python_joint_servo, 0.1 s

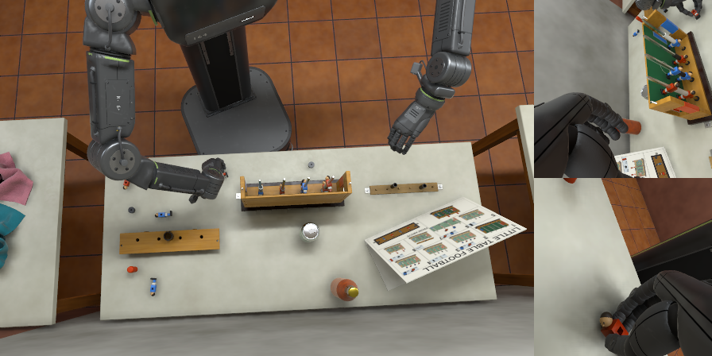R joints 59 31 -122 80 100 -50 -146, 329 -162 660, 18 22 -96, -98 -6 -20, 10, tips 13 29 104, 18 52 105, 3 50 105, -10 46 102, -23 47 92. L joints 103 77 -118 105 113 -38 -69, 502 320 989, 33 9 -94, -26 97 0, 50, tips 12 -8 104, 17 -71 105, 4 -71 105, -10 -71 102, -23 -73 92. Torso joints 773. Base. Camera 658 -115 1946, -20 8 -98, 39 92 0
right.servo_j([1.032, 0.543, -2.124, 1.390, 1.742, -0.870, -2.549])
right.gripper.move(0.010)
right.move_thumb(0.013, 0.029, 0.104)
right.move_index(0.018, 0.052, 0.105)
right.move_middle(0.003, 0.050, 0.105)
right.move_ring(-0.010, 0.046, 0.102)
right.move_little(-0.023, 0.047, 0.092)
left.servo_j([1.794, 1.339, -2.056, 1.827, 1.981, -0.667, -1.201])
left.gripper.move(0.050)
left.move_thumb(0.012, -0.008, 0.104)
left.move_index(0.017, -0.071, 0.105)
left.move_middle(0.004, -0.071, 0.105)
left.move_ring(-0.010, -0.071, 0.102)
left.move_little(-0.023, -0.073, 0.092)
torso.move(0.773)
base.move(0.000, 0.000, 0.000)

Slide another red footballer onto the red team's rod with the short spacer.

right.gripper.move(0.000)
right.move_thumb(0.015, 0.047, 0.097)
right.move_index(0.018, 0.043, 0.102)
right.move_middle(0.004, 0.043, 0.103)
right.move_little(-0.023, 0.046, 0.092)
left.gripper.move(0.051)
left.move_thumb(0.013, -0.007, 0.104)
left.move_little(-0.023, -0.072, 0.092)
